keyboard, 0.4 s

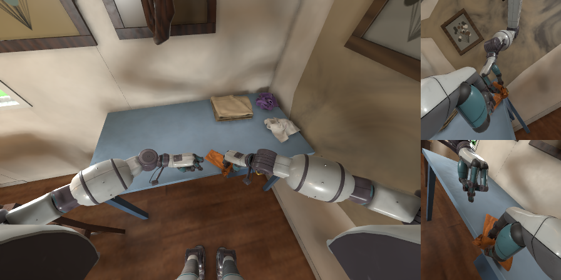R 104 695 351, -6 100 6, -69 -9 72, 9, tips 22 40 154, 30 69 155, 6 69 155. L -55 665 335, 56 82 11, -80 57 -16, 0, tips 30 -54 100, 26 -59 153, 8 -55 93. Base. Head 0 52. Camera 1542, 0 79 61, 100 0 0

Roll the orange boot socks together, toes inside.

R> a2 r3 w7 k10 q3 l10 x9 L> a5 r1 s5 e1
